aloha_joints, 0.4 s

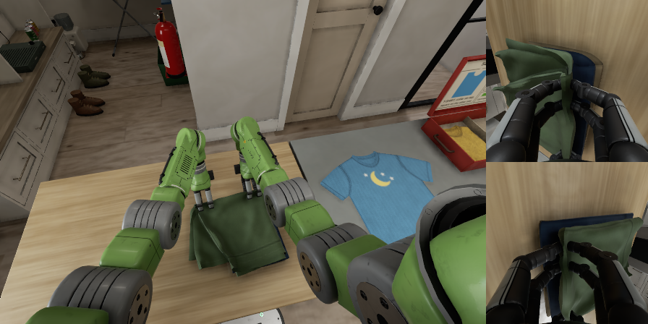R joints -5 26 25 33 124 145 -54, 496 -156 885, -45 0 -89, -89 -2 45, 2, tips 18 -11 144, 18 7 143, -18 8 143, -18 -9 144. L joints -19 38 13 31 138 136 -31, 493 20 884, -45 0 -89, 89 1 -45, 2, tips 18 9 144, 18 -9 144, -18 -7 143, -18 9 144. Torso joints 817. Base. Camera 106 -19 1654, 57 -15 -81, -25 -97 0
[-0.324, 0.657, 0.224, 0.543, 2.406, 2.373, -0.544, 0.02, 0.018, 0.009, 0.144, 0.018, -0.009, 0.144, -0.018, -0.007, 0.143, -0.018, 0.009, 0.144, -0.082, 0.455, 0.442, 0.580, 2.171, 2.529, -0.943, 0.01, 0.018, -0.011, 0.144, 0.018, 0.007, 0.143, -0.018, 0.008, 0.143, -0.018, -0.009, 0.144, 0.817, 0.000, 0.000, 0.000]

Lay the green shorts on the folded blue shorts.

[-0.324, 0.658, 0.224, 0.542, 2.405, 2.373, -0.545, 0.46, 0.018, 0.039, 0.147, 0.018, -0.039, 0.147, -0.018, -0.039, 0.147, -0.018, 0.039, 0.147, -0.082, 0.456, 0.442, 0.578, 2.171, 2.529, -0.944, 0.46, 0.019, -0.039, 0.146, 0.018, 0.040, 0.146, -0.018, 0.040, 0.146, -0.018, -0.039, 0.146, 0.817, 0.000, 0.000, 0.000]
